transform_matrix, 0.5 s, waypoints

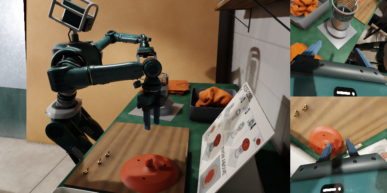R 411 -538 961, -1 0 -100, 65 76 -1, 46. L 441 172 1056, 11 -71 -69, -99 -15 1, 104. Base. Camera 362 -1237 1311, 4 94 -33, 100 -5 -3
right matrix: -0.761 0.649 -0.009 0.411 0.649 0.761 -0.002 -0.538 0.005 -0.007 -1.000 0.961; gripper: 0.046
left matrix: 0.110 -0.988 0.106 0.441 -0.684 -0.153 -0.713 0.172 0.721 0.006 -0.693 1.056; gripper: 0.104
base: 0.000 0.000 0.000

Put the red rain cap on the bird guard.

right matrix: -0.826 0.564 -0.009 0.386 0.564 0.826 -0.007 -0.634 0.003 -0.010 -1.000 0.917
